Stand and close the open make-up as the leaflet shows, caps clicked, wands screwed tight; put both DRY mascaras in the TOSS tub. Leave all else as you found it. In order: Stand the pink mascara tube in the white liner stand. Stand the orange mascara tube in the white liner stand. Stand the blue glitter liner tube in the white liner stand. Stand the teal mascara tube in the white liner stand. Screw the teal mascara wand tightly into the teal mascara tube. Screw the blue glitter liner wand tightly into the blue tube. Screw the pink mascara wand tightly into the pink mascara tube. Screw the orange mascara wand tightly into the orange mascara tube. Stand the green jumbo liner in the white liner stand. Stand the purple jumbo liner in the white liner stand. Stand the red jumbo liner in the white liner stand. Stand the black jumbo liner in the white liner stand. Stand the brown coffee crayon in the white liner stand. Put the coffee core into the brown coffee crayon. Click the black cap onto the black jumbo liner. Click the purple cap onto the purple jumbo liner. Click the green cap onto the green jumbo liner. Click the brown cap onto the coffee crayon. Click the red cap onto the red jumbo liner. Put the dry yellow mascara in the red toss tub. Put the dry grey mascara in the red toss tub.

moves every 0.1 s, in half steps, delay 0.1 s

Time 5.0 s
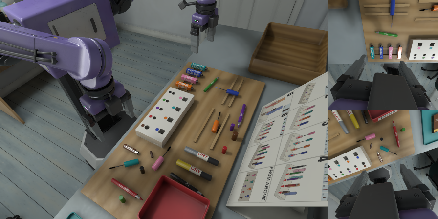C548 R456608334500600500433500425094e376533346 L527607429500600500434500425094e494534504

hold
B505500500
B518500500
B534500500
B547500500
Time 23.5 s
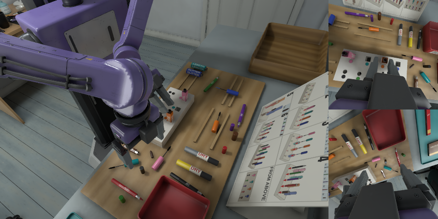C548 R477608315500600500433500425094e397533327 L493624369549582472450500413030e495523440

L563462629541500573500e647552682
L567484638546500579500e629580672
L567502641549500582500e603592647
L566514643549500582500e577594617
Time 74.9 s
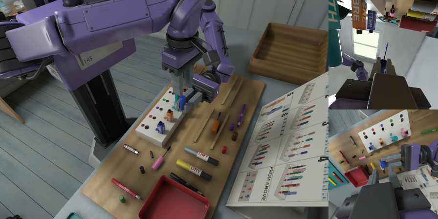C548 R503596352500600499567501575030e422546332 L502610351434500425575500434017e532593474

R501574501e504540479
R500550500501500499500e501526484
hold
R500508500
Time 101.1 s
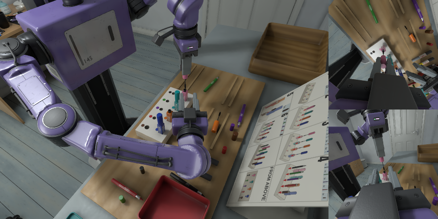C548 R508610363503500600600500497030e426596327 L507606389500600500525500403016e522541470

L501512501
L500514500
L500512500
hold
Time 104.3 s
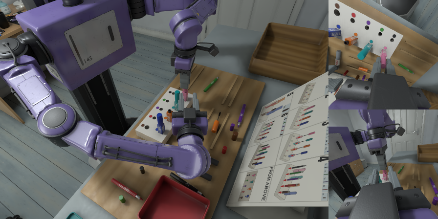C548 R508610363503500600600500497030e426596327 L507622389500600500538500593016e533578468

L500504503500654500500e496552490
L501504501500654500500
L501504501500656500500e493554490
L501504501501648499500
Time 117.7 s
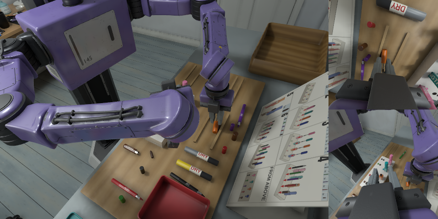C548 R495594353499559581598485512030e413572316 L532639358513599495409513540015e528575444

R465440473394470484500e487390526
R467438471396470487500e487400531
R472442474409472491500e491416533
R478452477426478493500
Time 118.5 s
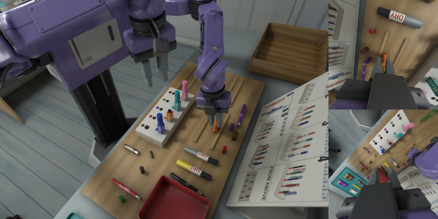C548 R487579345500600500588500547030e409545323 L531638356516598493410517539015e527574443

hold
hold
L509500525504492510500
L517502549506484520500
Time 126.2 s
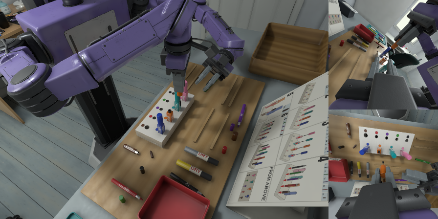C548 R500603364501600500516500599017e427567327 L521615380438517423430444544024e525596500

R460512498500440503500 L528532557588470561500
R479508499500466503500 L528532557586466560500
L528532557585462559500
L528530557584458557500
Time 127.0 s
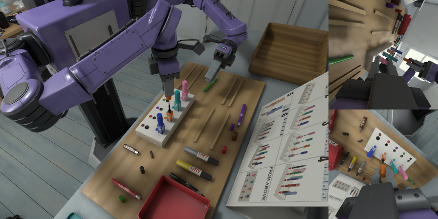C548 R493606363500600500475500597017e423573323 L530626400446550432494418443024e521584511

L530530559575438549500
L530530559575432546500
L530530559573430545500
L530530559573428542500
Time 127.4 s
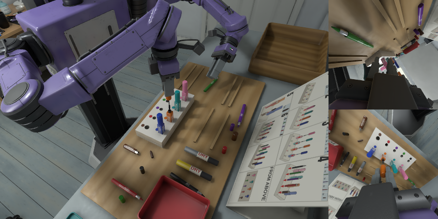C548 R493606363500600500475500597017e423573323 L535631408452562438533447422024e519582514

L527526556566434538500
L522522546557444532500
L515516534540460524500
L509510520523478514500
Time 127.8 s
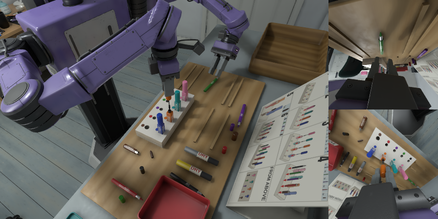C548 R493606364500600500475500597017e423573323 L539635418458574447569489429024e518581516

L503504508
hold
hold
hold
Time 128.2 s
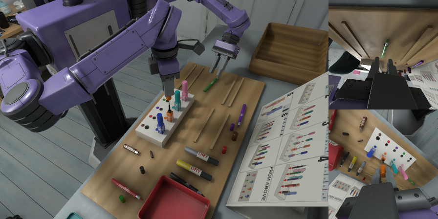C548 R493606363500600500475500597017e423573323 L540637420459577451576500436024e518581516

R497504500
R497508500
R497514500
R499516499
R500512500
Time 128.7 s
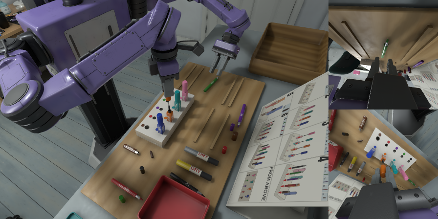C548 R492607363500600500475500597017e422574322 L540636420459577451576500435024e518581516

hold
hold
hold
R500518500
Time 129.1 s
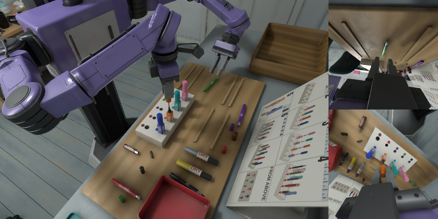C548 R492608363500600500475500597017e422574322 L540636420459577451576500435024e518581516

R500536500
R499552499
R499556499
R497556500e494548497
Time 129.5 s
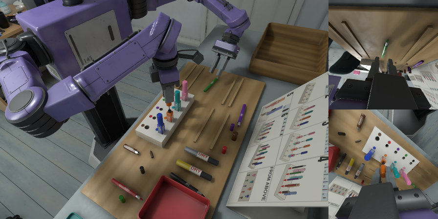C548 R492615363499600500475500597017e422579322 L540637420459577451576500435024e518581516

R499550501500508500500
R500534500499544499500
R500518500499588499500e496484496
R500514500500624500500e493464493
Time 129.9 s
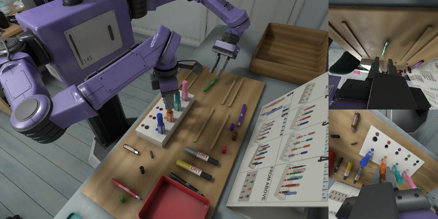C548 R492621364500600500486500599017e422583322 L540636420459577451576500435024e518580516

R500504500500638500500e491452495
R500504500500644500500
R500504500500644500500e493446499
R500504500500644500500
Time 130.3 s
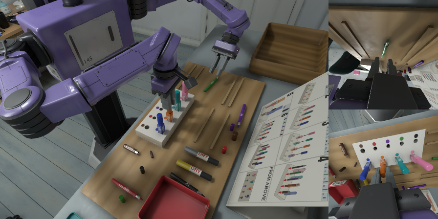C548 R492622364500600500559500581017e421576321 L540637420459577451576500435024e518581516

R500504500500644500500e494450503
R500504500500646500500
R501504499500646500500e497452509
R501504499500646500500
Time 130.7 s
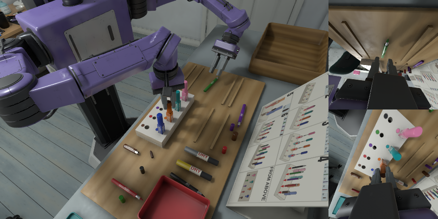C548 R492622364500600499600500502017e420564322 L540636420459577451576500435024e518581516

R501504499500644500500e496450513
R500504500500644500500
R500504500500644500500e496448518
R500504500501646499500
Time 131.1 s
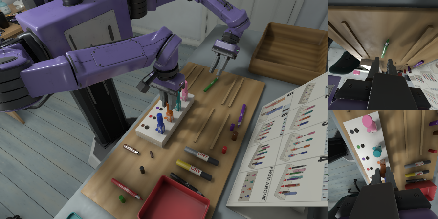C548 R492622364500600499570500429017e419555324 L540636420459577451576500435024e518581516

R500504500501646499500e498450523
R500504500501644499500
R501504499500644500500e499450530
R501504499500644500500
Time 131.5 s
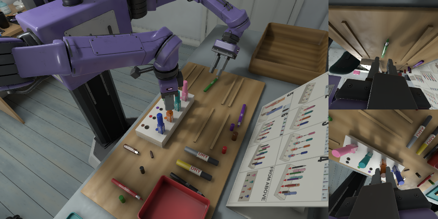C548 R492622364500600500496500400017e419547329 L540636420459577451576500435024e518581516

R500504500500646500500e501450537
R499504499500646500500
R499504499500646500500e501450542
R499504499501644499500
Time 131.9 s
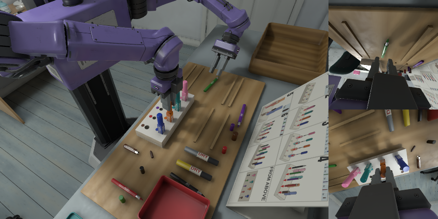C548 R492622363500600500424500435017e419538335 L540636420459577451576500435024e518581516

R500504500500638500500e503454549
R500504500500600500500
R500504500500556500500
hold
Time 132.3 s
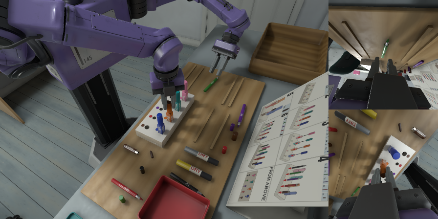C548 R492622363500600500401500488017e419533341 L540636420459577451576500435024e518581516

hold
hold
hold
R500504500500500500513
hold
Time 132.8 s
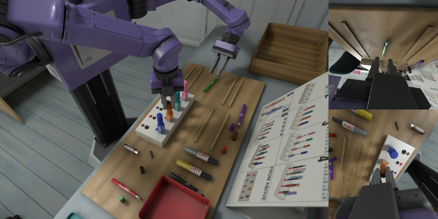C548 R492622363500600500400500493017e419532342 L540636420459577451576500435024e518581516

hold
hold
R500498500500474500500
R500496500500430500500e498522473
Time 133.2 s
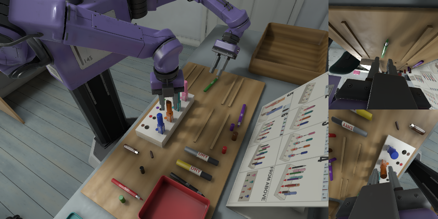C548 R492622363500600500400500493030e419532342 L540636420459577451576500435024e518581516

R500498500500390500500
R500498500500366500500e496548449
R500500500500358500500
R500500500500356500500e497556451
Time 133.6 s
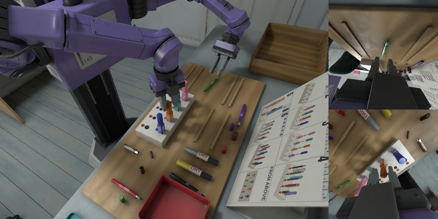C548 R492622364500600500421500438030e419539335 L540636420459577451576500435024e518581516

R500500500500354500500
R500500500500354500500e499558460
R499500499500354500500
R499500499500354500500e501560467
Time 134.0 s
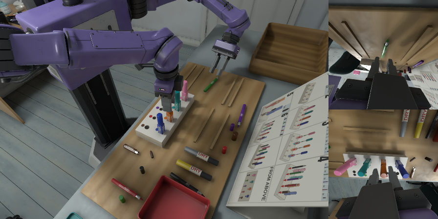C548 R492622364500600500482500402030e419545329 L540636420459577451576500435024e518581516

R500500500500354500500
R500500500500354500500e502558474
R500500500500354500500
R500500500500354500500e504558482
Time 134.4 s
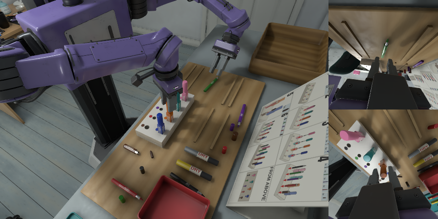C548 R492622364500600500568500427030e419557324 L540636420459577451576500435024e518581516

R500502500500354500500
R500502500500354500500e504558487
R500500500500354500500
R500500500500356500500e501556490
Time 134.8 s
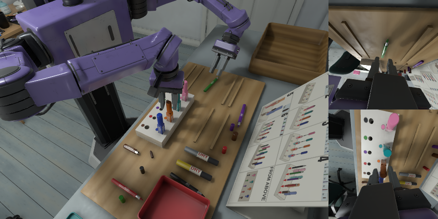C548 R492622364500600500600500491030e420564322 L540637420459577451576500435024e518581516

R499500499500356500500
R499500499500354500500e504560496
R500500500500354500500
R500502500500354500500e506560503
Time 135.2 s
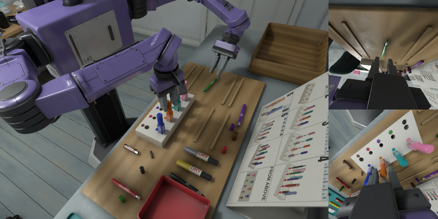C548 R492622363500600500574500567030e420572321 L540636420459577451576500435024e518580516

R500500500500354500500
R500500500500354500500e507556507
R500500500500354500500
R500502500500354500500e506560511
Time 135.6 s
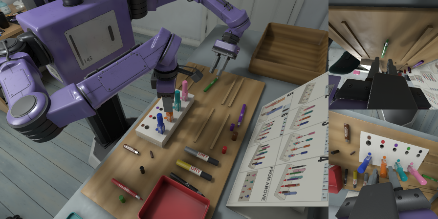C548 R492622363500600500500500600030e421581321 L540637420459577451576500435024e518581516

R500502500500380500500
R500500500500424500500
R500500500500464500500
hold
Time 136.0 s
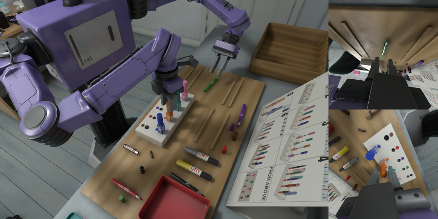C548 R492622363500600500436500576030e422589323 L540636420459577451576500435024e518581516

hold
hold
R500500500500500500470
hold
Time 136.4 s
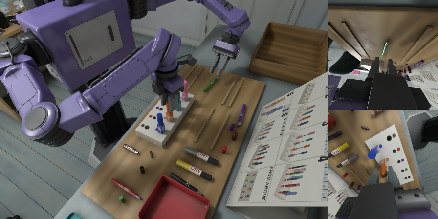C548 R492622363500600500432500573030e423590323 L540637420459577451576500435024e518581516

hold
hold
R500500500500508500500
R500500500500548500500
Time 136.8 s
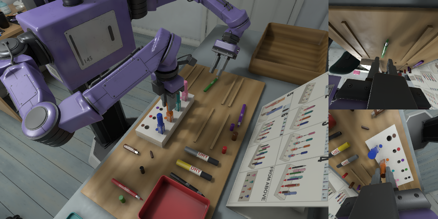C548 R492622363500600500432500573016e423590323 L540636420459577451576500435024e518581516

R500502500500592500500e493470490
R500502500500626500500
R500502500501640499500e493456490
R500502500501644499500
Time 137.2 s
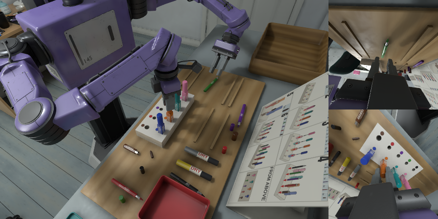C548 R492622363500600500475500597016e422585322 L540636420459577451576500435024e518581516

R500502500500646500500e494452494
R500502500500646500500
R500502500500646500500e496450499
R500502500499646499500
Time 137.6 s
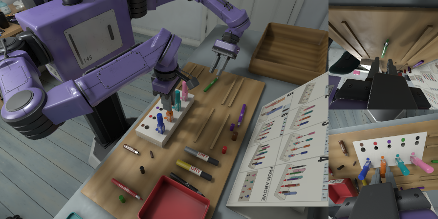C548 R492622364500600500554500584016e421577321 L540636420459577451576500435024e518580516

R500500500499646499500e494448503
R500500500500646500500
R501500499500646500500e497450509
R500500497500646500500
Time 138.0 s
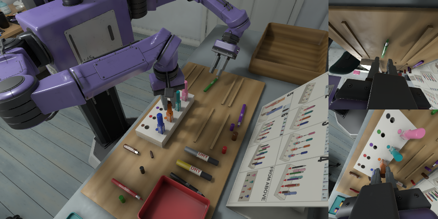C548 R492622364500600500599500517016e420568321 L540637420459577451576500435024e518581516

R499500499500646500500e495446511
R500500500500646500500
R500500500500646500500e499446518
R500500500500646500500
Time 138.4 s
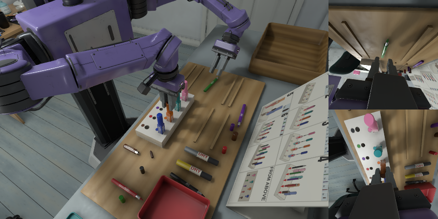C548 R492622364500600500579500439016e419559323 L540636420459577451576500435024e518581516

R499500499500646500500e498448523
R499500499500646500500
R500500500500646500500e499450530
R500500500500646500500
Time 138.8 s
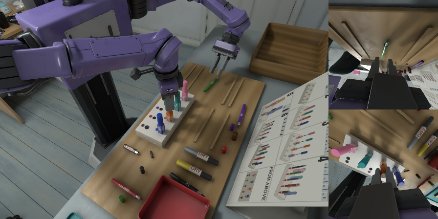C548 R492623364500600500498500400016e419547328 L540637420459577451576500435024e518581516

R500500500500646500500e502448538
R500500500500646500500
R500500500500646500500e503450544
R500500500500646500500
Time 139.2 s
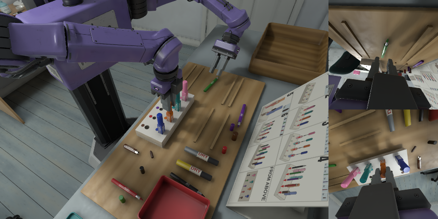C548 R492623364500600500425500434016e419538335 L540636420459577451576500435024e518581516

R500500500500638500500e504456548
R500500497500602500500
R500500497500558500500
hold
